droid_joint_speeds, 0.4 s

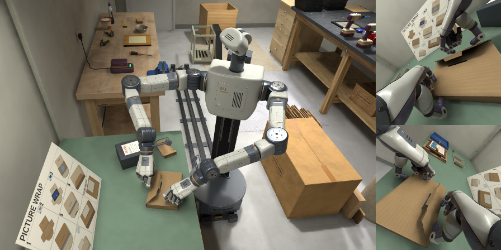R joints 93 60 -105 99 71 -44 41, 608 -275 910, -1 10 -99, 98 17 0, 30, tips 15 16 107, 16 78 108, 6 43 74, -10 40 66, -21 39 59. L joints 84 5 -100 63 80 -27 13, 668 -145 896, 15 -20 -97, -60 76 -25, 30, tips 16 -16 107, 16 -78 108, 6 -44 74, -10 -41 66, -21 -39 60. Torso joints 665. Camera 1313 50 1900, -75 -17 -64, -26 97 4

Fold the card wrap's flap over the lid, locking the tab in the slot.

[0.07, -0.04, -0.08, 0.05, -0.10, -0.04, 0.13, 0.68, 0.003, 0.000, 0.000, 0.000, 0.000, 0.000, 0.000, 0.000, 0.000, 0.000, 0.000, 0.000, 0.000, 0.000, 0.000, 0.01, 0.00, -0.01, 0.00, 0.01, 0.00, 0.00, 0.67, 0.000, 0.000, 0.000, 0.002, -0.001, -0.001, 0.000, 0.000, 0.000, 0.000, 0.000, 0.000, 0.000, 0.000, 0.000, -0.002]
